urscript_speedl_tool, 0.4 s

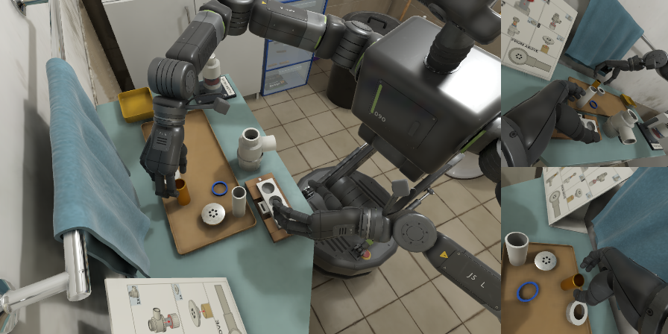R -145 530 326, 0 100 0, -24 0 -97, 46, tips 15 16 124, 24 77 125, 6 77 125, -10 41 66, -22 39 59. L 117 518 285, -54 34 77, 82 0 57, 85, tips 15 3 124, 21 -96 126, 4 -97 126, -13 -97 122, -28 -97 106. Base. Camera 1392, 3 82 57, 100 -4 0

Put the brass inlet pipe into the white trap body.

speedl(in_tool([0.000, 0.000, 0.058, 0.00, 0.00, 0.00]), a=5) # right
rq_move(166) # right
set_thumb([0.001, 0.002, 0.000]) # right
set_index([0.000, -0.004, 0.000]) # right
set_middle([0.000, -0.002, 0.000]) # right
set_ring([0.000, -0.003, 0.002]) # right
set_little([0.002, 0.000, 0.000]) # right
speedl(in_tool([0.000, 0.000, 0.000, 0.00, 0.00, 0.00]), a=5) # left
rq_move(28) # left
set_thumb([0.000, 0.000, 0.000]) # left
set_index([0.000, 0.000, 0.000]) # left
set_middle([0.000, 0.000, 0.000]) # left
set_ring([0.000, 0.000, 0.000]) # left
set_little([0.000, 0.000, 0.000]) # left
set_base([0.000, 0.000, 0.000])
